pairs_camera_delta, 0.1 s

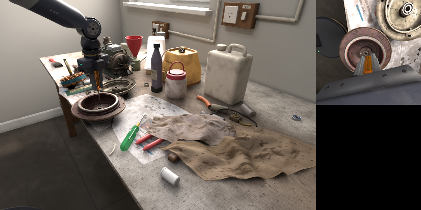R -242 -76 819, 0 87 49, 62 -38 68, 19. Base. Camera 461, 0 -87 -49

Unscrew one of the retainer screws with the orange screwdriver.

position x=+1 y=+0 z=-1 rotation rx=-0.4 ry=+25.6 rz=+14.3 grip=-19 | base forward=+0 left=+0 turn_left=+0.0
